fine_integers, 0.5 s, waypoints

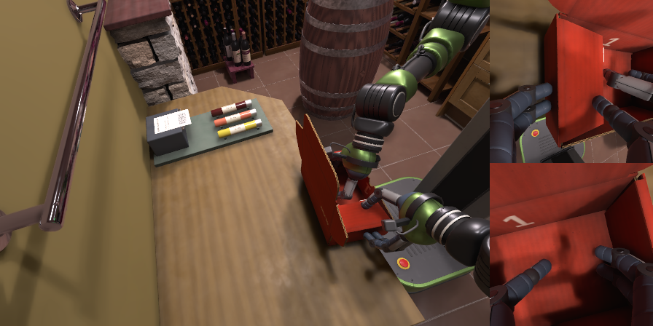R 495 -26 841, 33 -14 -93, -28 -96 5, 53, tips 0 -33 144, 12 36 146, -12 37 145. L 480 109 879, 27 -45 -85, -22 -89 40, 48, tips 0 34 146, 12 -31 147, -12 -32 147. Base. Camera 750 266 1410, -8 -61 -78, -95 28 -12
49450,-2583,84065,29664,-4166,5313,5279,0,-3304,14400,1151,3623,14639,-1151,3745,14483,47961,10889,87930,26458,-2209,4411,4845,0,3420,14566,1152,-3112,14676,-1152,-3157,14661,0,0,0

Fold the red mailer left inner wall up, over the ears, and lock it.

49189,-2726,82925,29678,-4161,5176,5748,0,-3762,14503,1152,3676,14643,-1151,3678,14602,48026,10680,87130,27192,-2088,4627,2989,0,2842,14455,1152,-2624,14575,-1151,-2668,14561,-3,3,2
